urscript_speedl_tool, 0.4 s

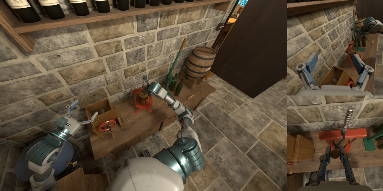R 6 627 552, -29 76 59, 89 -1 45, 24. L -282 422 258, 37 7 93, 83 43 -36, 96. Base. Camera 1698, 0 79 62, 100 0 0

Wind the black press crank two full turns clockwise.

speedl(in_tool([0.097, -0.150, 0.085, 0.01, 0.00, 0.00]), a=5) # right
rq_move(254) # right
speedl(in_tool([-0.001, -0.001, 0.000, 0.00, 0.00, 0.00]), a=5) # left
rq_move(0) # left
set_base([0.000, 0.000, 0.000])
